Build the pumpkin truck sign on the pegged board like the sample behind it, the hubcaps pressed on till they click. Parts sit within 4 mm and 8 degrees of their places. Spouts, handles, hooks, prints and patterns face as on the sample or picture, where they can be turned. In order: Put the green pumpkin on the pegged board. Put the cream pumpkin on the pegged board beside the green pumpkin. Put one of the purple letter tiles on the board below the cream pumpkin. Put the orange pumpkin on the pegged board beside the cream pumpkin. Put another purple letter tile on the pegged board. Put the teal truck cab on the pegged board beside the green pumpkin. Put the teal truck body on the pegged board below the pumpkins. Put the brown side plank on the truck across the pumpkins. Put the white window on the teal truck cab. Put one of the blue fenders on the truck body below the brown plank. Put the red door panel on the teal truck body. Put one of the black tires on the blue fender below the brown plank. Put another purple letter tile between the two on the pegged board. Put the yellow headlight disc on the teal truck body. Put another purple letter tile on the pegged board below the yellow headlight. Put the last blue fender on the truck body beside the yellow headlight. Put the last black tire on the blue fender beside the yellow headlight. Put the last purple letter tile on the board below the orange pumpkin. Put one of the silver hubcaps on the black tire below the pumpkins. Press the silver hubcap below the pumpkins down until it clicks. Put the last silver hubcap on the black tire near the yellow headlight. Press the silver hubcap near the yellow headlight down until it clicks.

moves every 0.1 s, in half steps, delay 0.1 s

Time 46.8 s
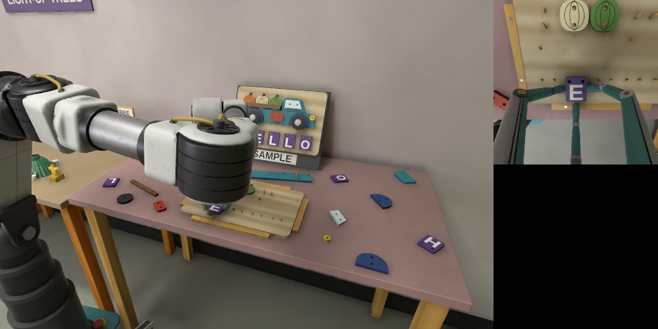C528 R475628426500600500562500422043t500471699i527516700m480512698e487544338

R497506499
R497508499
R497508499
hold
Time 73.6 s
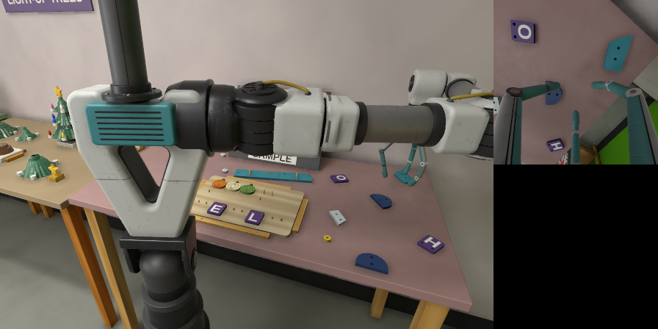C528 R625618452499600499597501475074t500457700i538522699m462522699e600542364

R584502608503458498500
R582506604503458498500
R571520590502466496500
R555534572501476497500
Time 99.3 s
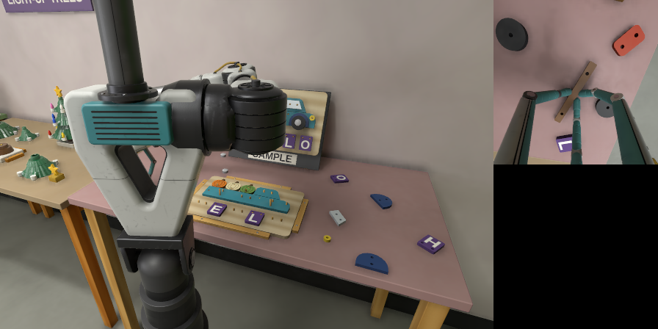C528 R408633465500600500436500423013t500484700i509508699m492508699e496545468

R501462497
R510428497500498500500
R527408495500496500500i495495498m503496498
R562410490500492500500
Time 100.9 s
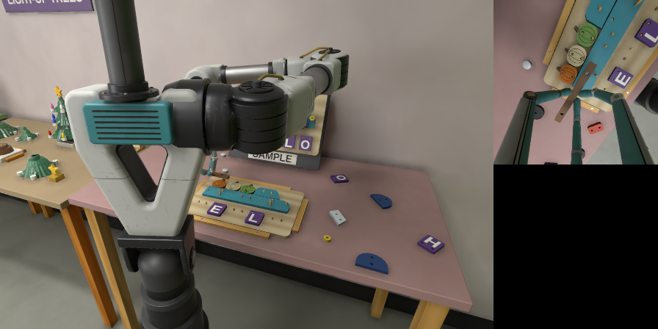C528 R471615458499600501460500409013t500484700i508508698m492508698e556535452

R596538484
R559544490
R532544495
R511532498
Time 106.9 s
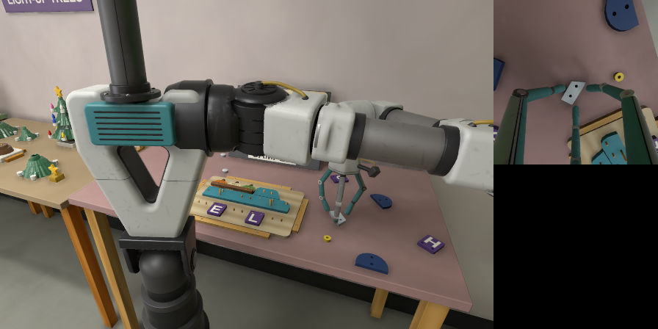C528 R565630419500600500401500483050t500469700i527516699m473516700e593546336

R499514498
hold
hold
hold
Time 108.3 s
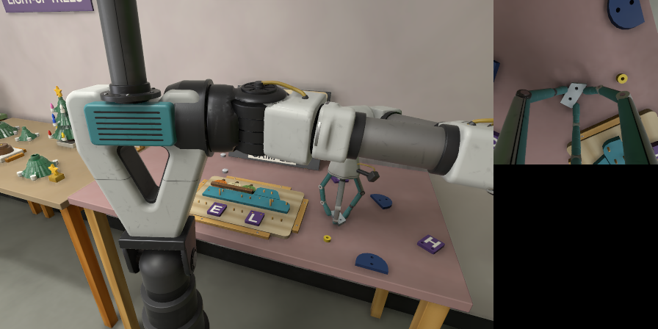C528 R565633419500600500401500483034t500475699i518512699m481512698e593545336

Ri499495500m502495500
hold
hold
Rm501495499
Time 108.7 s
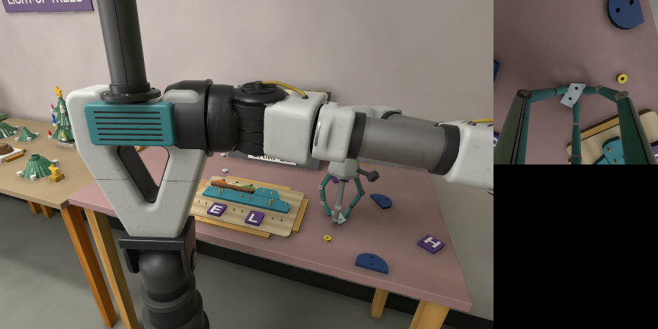C528 R565633419500600500401500483034t500475700i518512699m481512699e593545336

R497496499i499494499m500495499
R497482499
R497462499500498500500e495508489
R492438502502486499500
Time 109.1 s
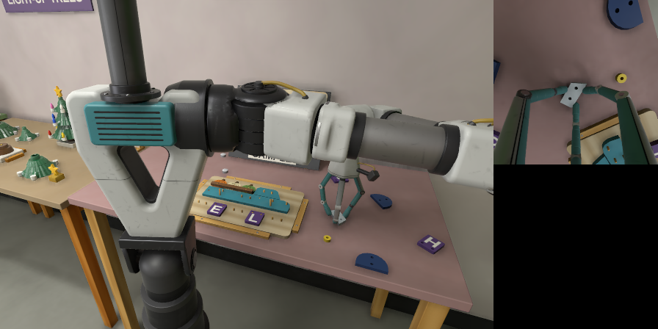C528 R565632419500600500401500483034t500474700i519511699m481512699e593545336

R484422508500472500500
R468418520500460500500
R449426531499454498500
R431446544499450498500
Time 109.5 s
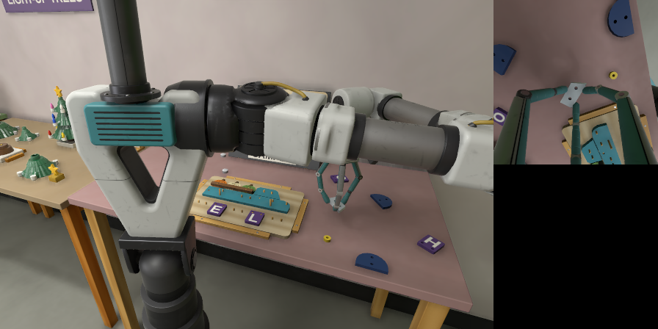C528 R562620421500600500405500469034t500474700i519511699m481512699e594546337

R419466552500450500500
R412484556500448500500
R408492553500450500500
R406496553500450500500
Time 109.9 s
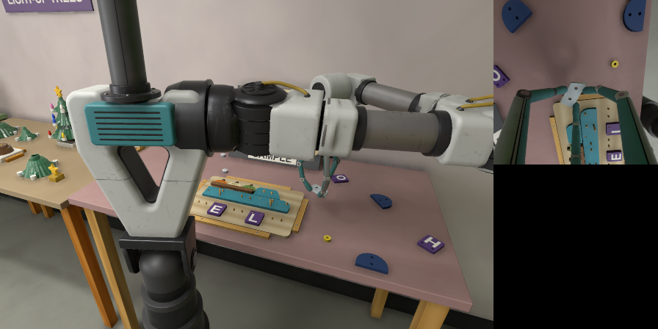C528 R550615429501600500417501444034t500474700i519511699m481512699e598543353

R405498551500450500500
R404498549500450500500
R403498548501450502500
R401502546501448502500e483482630
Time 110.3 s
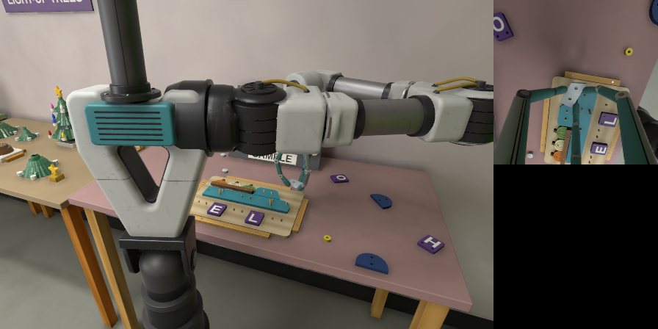C528 R535615438501600500436501423034t500474700i519511699m481512699e600541376

R404508542501450502500e474484626
R413524539500460500500
R427538530500472500500
R451546520500484500500
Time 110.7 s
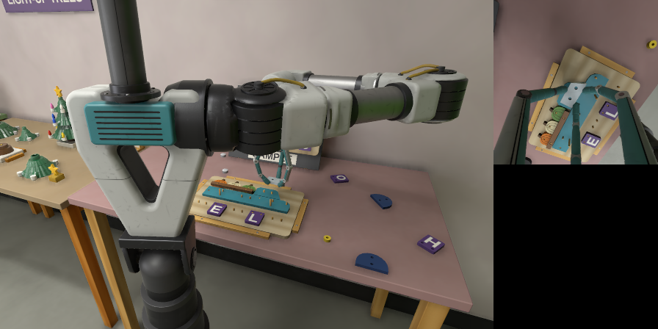C528 R521618445501600500458500409034t500474700i518511699m481512699e596539398

R471542510
R488530503
R495518499
R497510499
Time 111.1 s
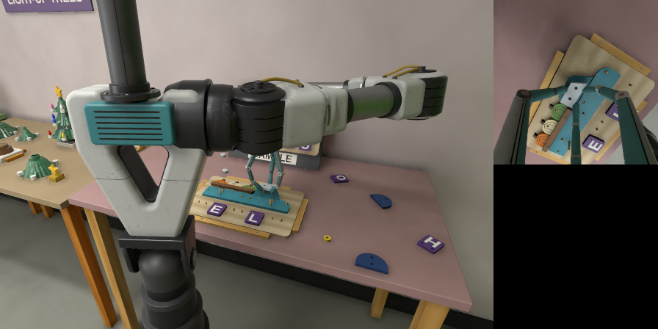C528 R516624447501600500462500407034t500474700i518511699m481512699e593540407

hold
hold
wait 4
R497498495
R496500493501500502500
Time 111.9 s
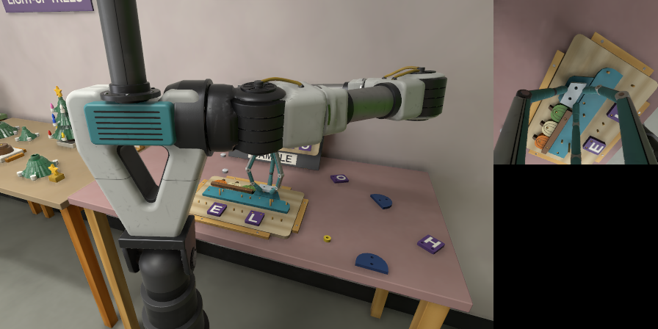C528 R516625447501600500462500407034t500474700i518511699m481512699e593541407

R496502493
R497504495
R498506497
R497508499
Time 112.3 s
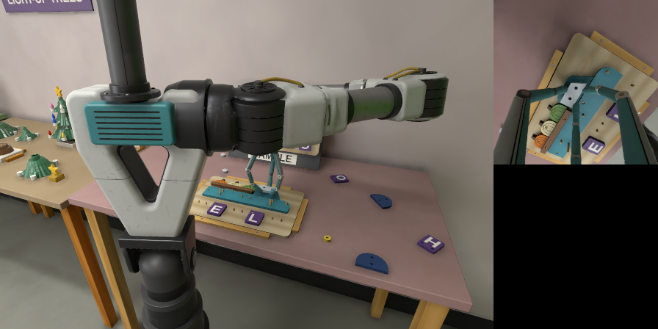C528 R516626446500600500462500407034t500474700i518511699m481512699e594541406

R497508499
R497508499
R499506498
hold
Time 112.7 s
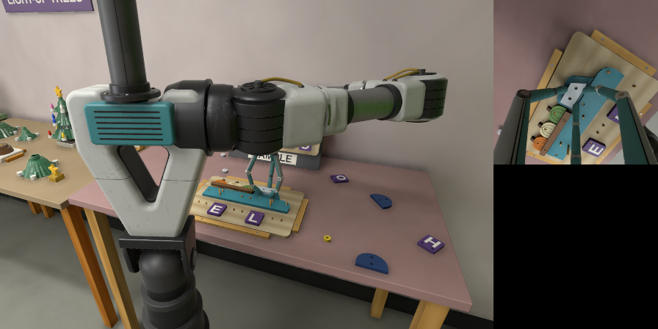C528 R516627446500600500462500407034t500474700i519511699m481512699e594542407

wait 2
Rt500509498i500495499
Rt500506498i500496499m500496499
Rt500502500i500499500m500499500
R496496498t500499500i501500500m499500500
Rt500498500i501500500m499501500
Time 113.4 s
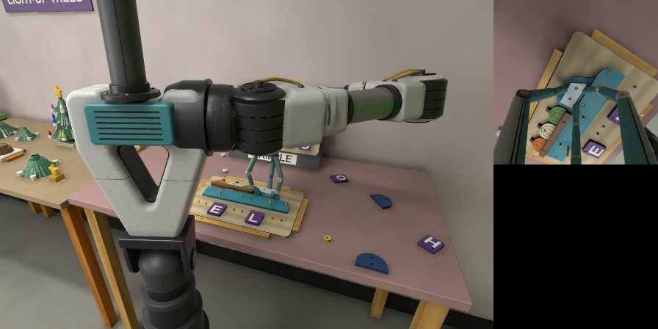C528 R516628446500600500462500407035t500474700i519512699m481512699e594542406

R497494499t500498500i502501500m498501500
Rt500498500i503501500m497501500
R499490498t500495500i507503500m494503500
R499478498t500491500i511506500m490505500
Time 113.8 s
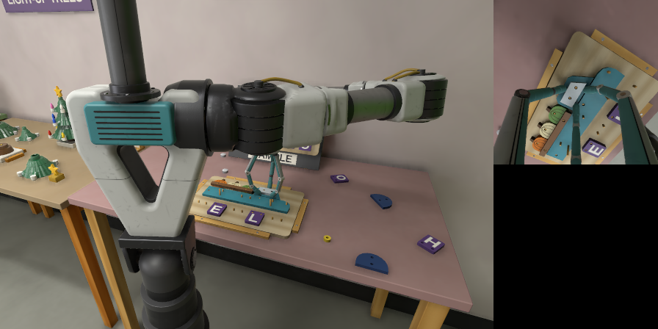C528 R516627446500600500462500407041t500471700i521513699m478514699e594542406

R503460498t500494499
R526440496
R554428493
R590440490
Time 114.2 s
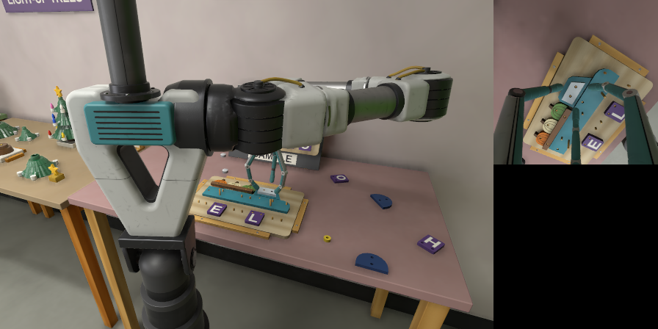C528 R518621446500600501462500407060t500463699i531518699m469518699e594540404

R616460490500498500500
R633480487
R640490488
R642496486
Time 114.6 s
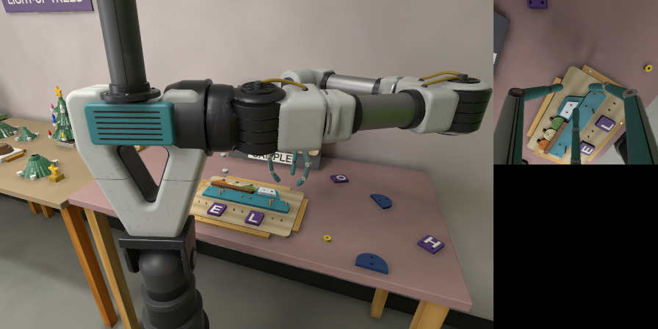C528 R536615445499600500463500407060t500463699i532519699m469518699e599540385

R643498485
R644498487e495514395
R644498487499498498500
R644498487
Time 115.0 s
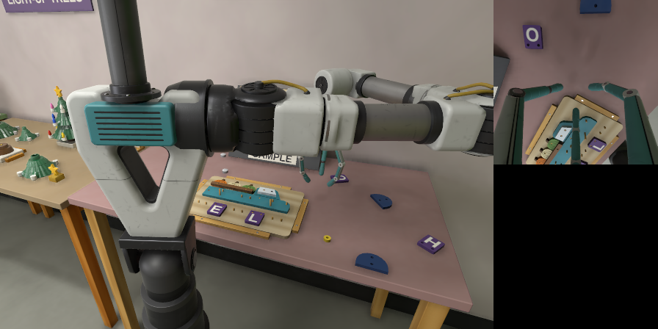C528 R560615443499600500463500407060t500463699i532519699m469518699e600542366

R643496488
R642496486
R643498485
R642504486501498497500e496512470
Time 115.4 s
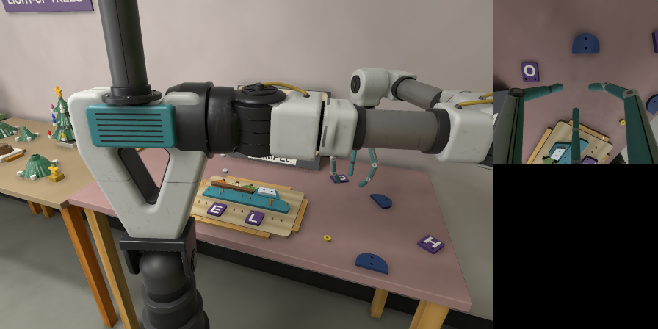C528 R583615442499600500464499407060t500463699i532519699m469518699e599543355

R638512489e499516482
R615532489
R588552491
R552556494
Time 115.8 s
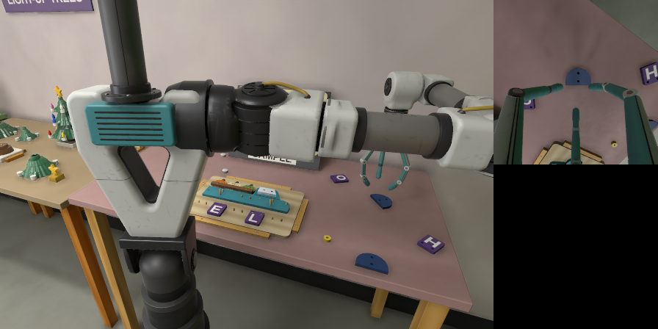C528 R604618440499600500465499406060t500463699i532519699m469518699e598544351

R526550496
R508534498
R501520497502500499500
hold
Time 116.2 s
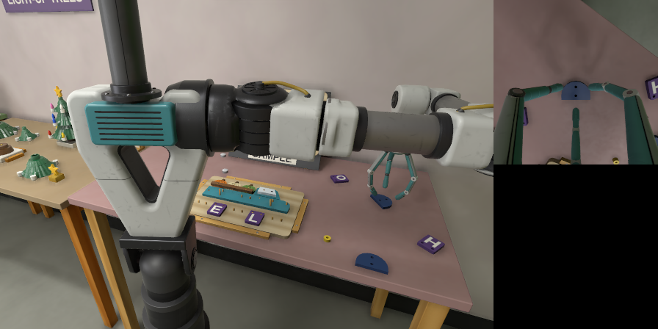C528 R609626440500600500465500406060t500463699i532519699m469518699e598544352

hold
hold
hold
R499508498
R499518498
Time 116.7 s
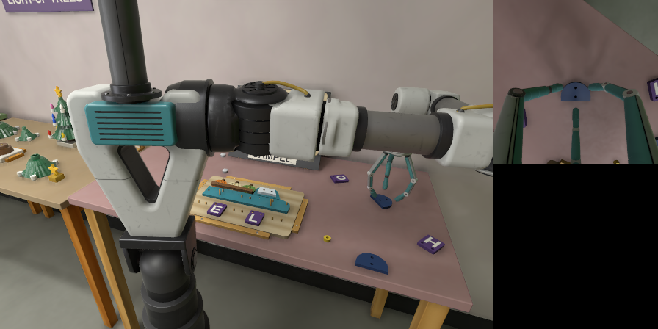C528 R609627440500600500465500406060t500463699i532519699m469518699e598544351

R499526498
R499526498
R499522498
R499514498
